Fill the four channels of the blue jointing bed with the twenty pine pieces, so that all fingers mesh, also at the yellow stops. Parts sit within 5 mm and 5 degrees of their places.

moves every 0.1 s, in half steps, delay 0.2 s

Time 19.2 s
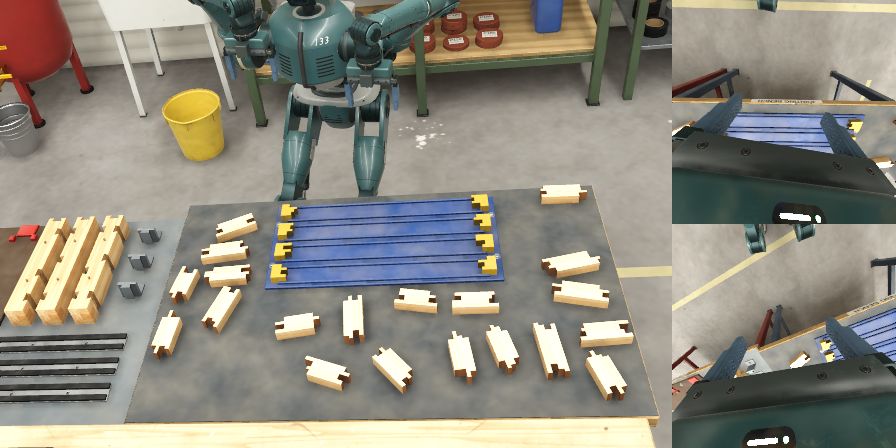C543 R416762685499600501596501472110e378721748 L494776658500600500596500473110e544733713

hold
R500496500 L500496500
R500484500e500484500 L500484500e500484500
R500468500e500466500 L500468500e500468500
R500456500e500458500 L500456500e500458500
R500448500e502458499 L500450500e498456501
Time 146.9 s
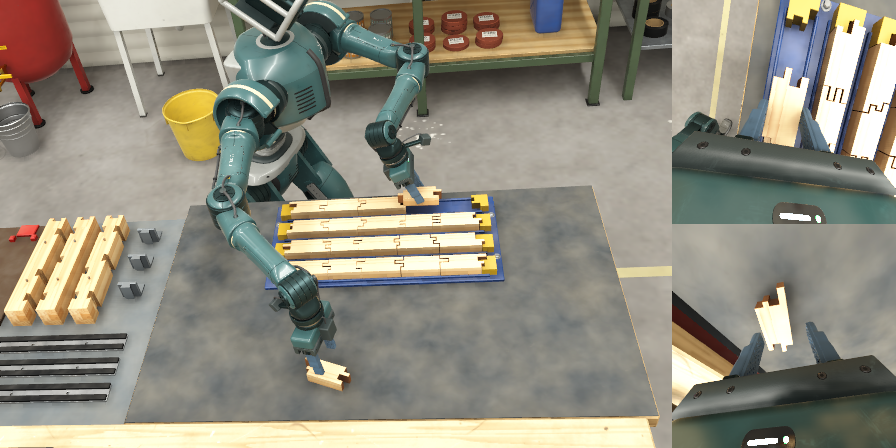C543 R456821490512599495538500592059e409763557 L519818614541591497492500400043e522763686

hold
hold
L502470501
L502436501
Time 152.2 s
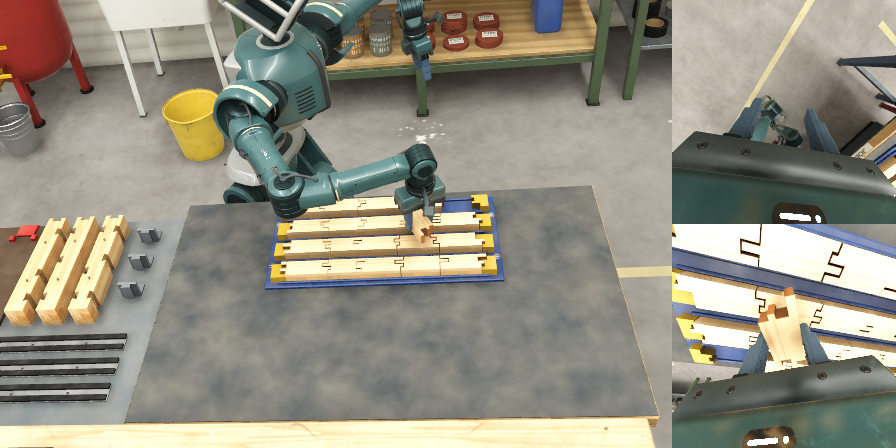C543 R516812583493599512410499456043e445763564 L531796728511599503532499405059e510757799

R574502585500414500500 L482498619498488509500
R572504579500418500500 L485504600498490509500
R564506565499430498500 L490510574498492507500
R548510547499448498500 L493512550499494502500
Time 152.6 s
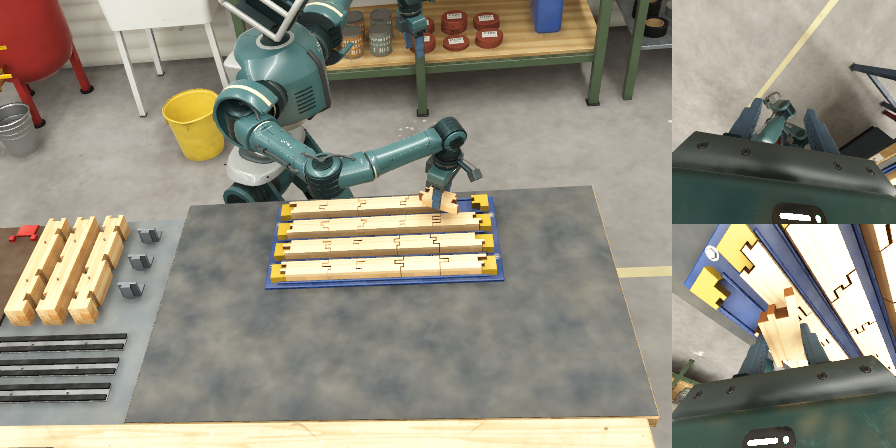C543 R531812602487599506455500411043e466762578 L528795756503600501541500409059e481760813

R525522524499472498500 L496508524
R508532508 L498504507
R502528499 L500500500
R499516498
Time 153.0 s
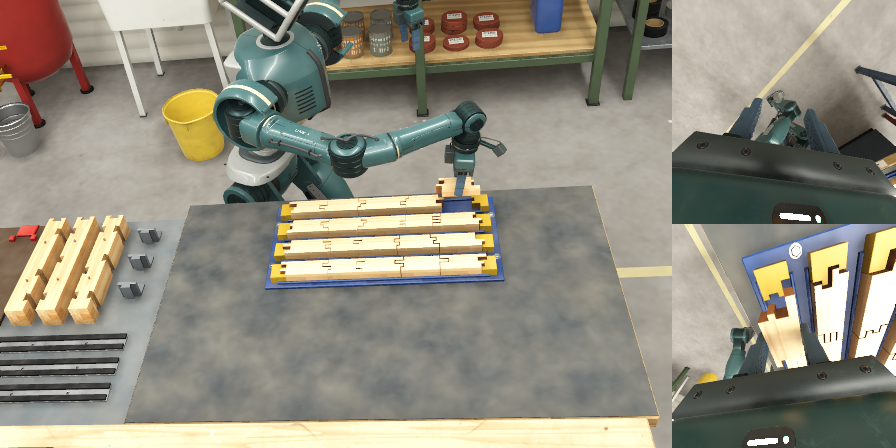C543 R542814613486599501492500400043e477762591 L526797768500600499545499411059e469760815

R500506500500500500500
hold
hold
hold
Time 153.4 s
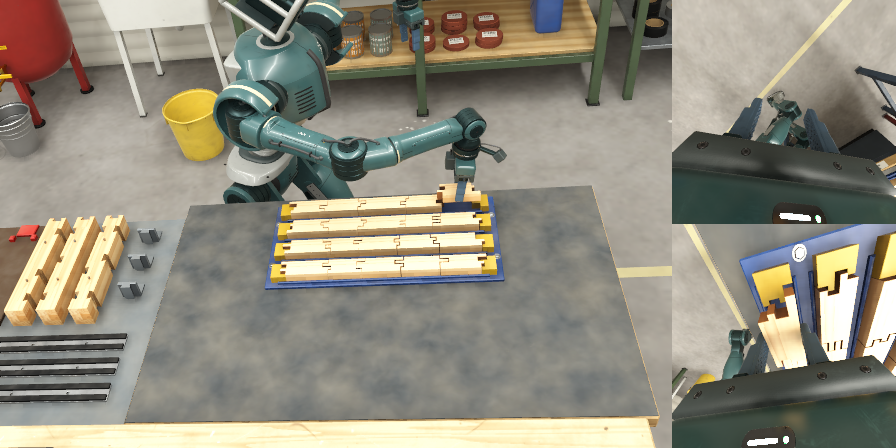C543 R542819613486599501493500400043e477764591 L526797768501600500545499411059e469760815

R498502499
R495508495
R495520497
R498528499
R500530500
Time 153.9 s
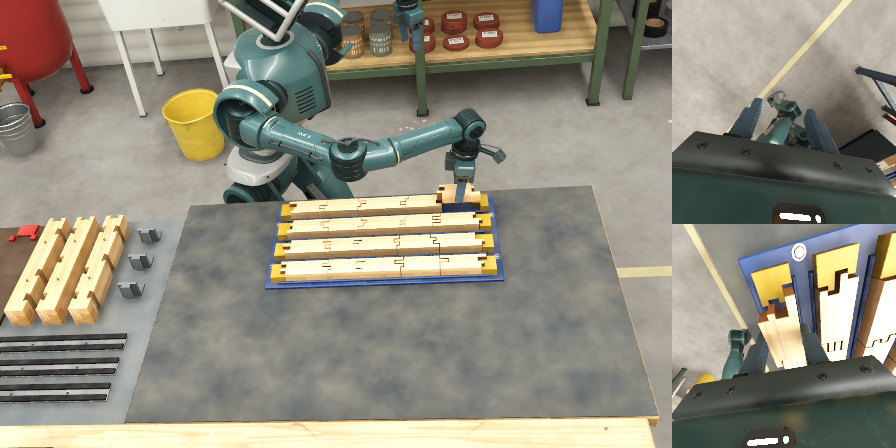C543 R541819612486599501493500400043e477765590 L526797768501600500545500411059e469760815

R500528500
R500522500
R500514500500498500516
hold
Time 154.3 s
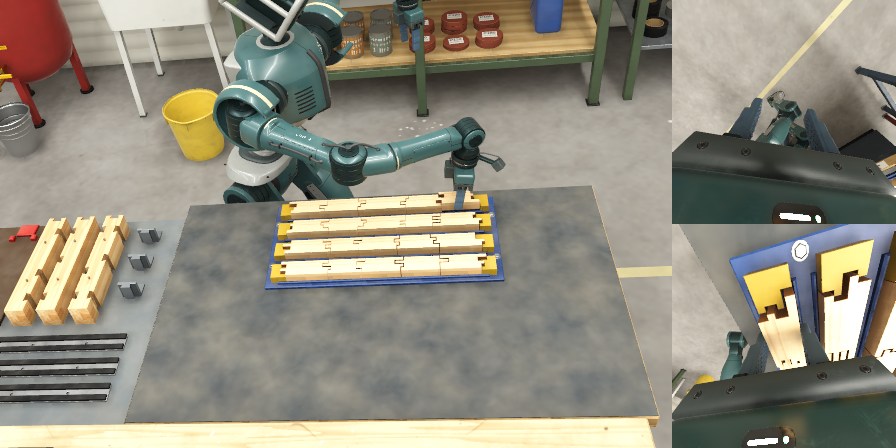C543 R541826612486599501493500400043e476768590 L526797768501600500545500411059e469760815

R500502500500500500500
R500500500
R500496500
R500474500
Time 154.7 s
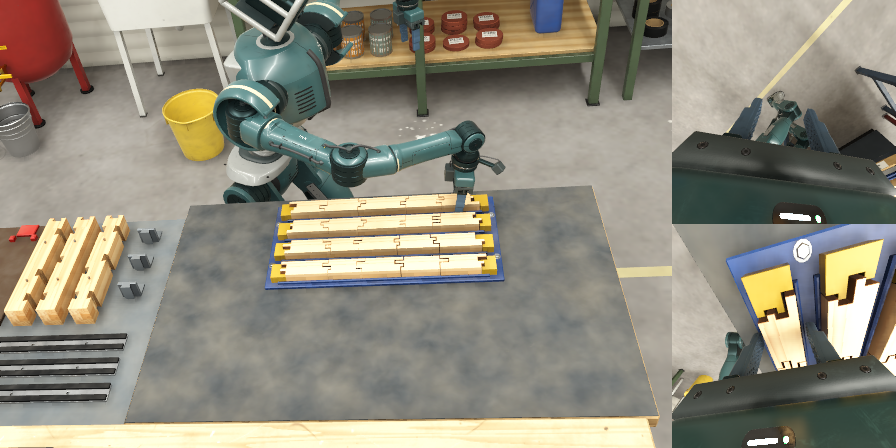C543 R541827612486599501493500400059e476769591 L526797768501600500545500411059e469760815

R500446500
R500416500
R500402500
R500404500
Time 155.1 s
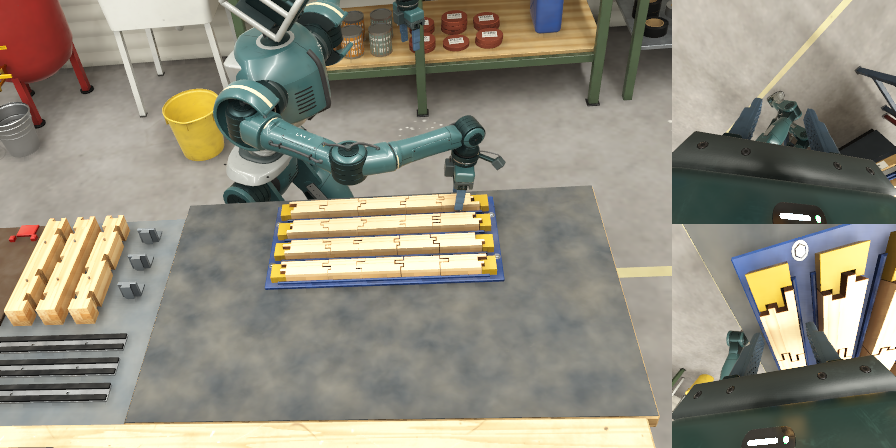C543 R541821612486599501493500400059e476766590 L526797768501600500545500411059e469760815

R499418502
R500440500
R500460500
R500482500
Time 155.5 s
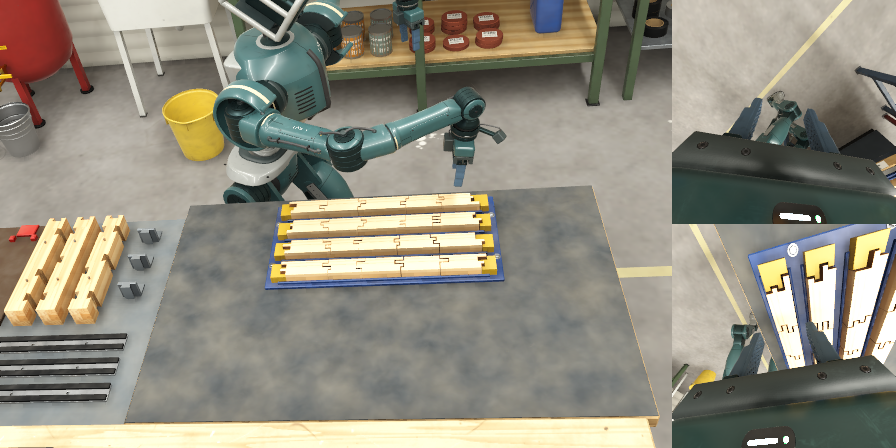C543 R541802612486599501493500400059e477756590 L526797768501600500545500411059e469760815

R500494500
hold
hold
hold
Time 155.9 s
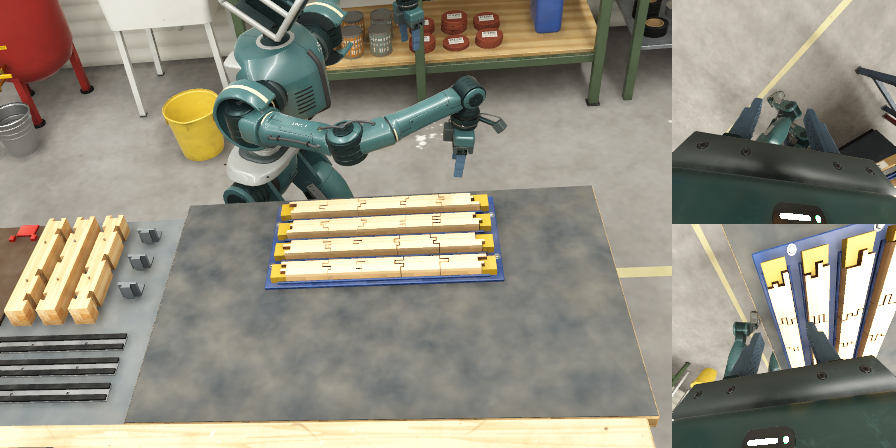C543 R541796612486599501493500400059e477753591 L526797768501600500545500411059e469760815

hold
hold
hold
hold
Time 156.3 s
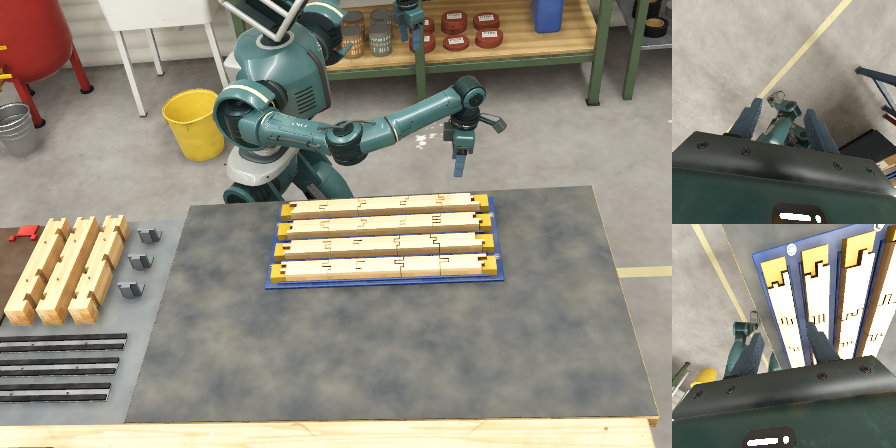C543 R541796612486599501493500400059e477753591 L526797768501600500545500411059e469760815

hold
hold
hold
hold
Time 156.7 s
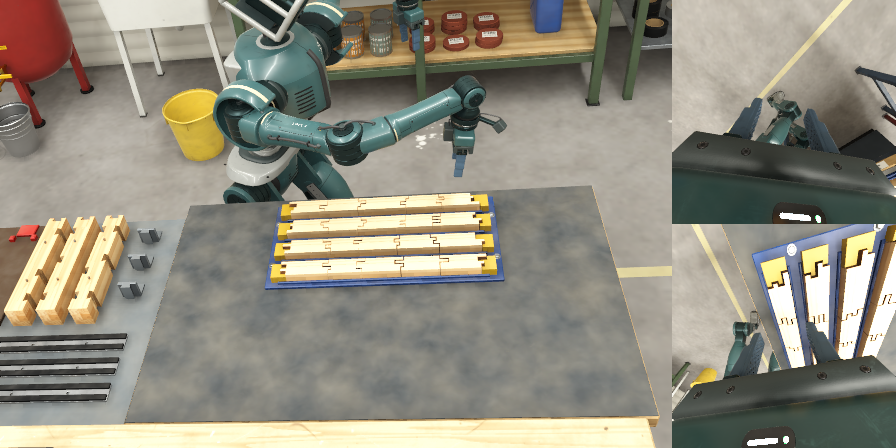C543 R541796612486599501493500400059e477753591 L526797768501600500545500411059e469760815

done
